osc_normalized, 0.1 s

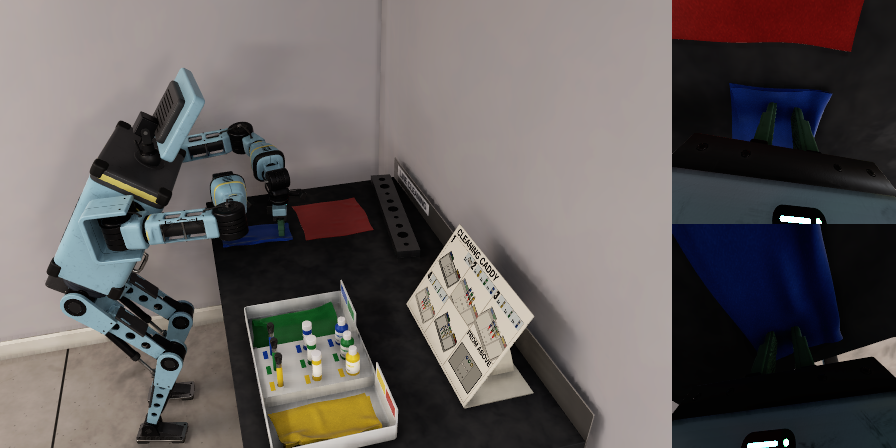R 355 38 14, 0 1 -100, -1 -100 -1, 22. L 538 43 14, 0 0 -100, 0 -100 0, 22. Base. Camera 648 -1870 1216, 4 85 -53, 100 -6 -2

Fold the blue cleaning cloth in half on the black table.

[0.002, -0.003, 0.028, 0.000, 0.000, 0.000, 0.61, 0.002, -0.002, 0.019, 0.004, -0.001, -0.005, 0.60, 0.000, 0.000, 0.000]
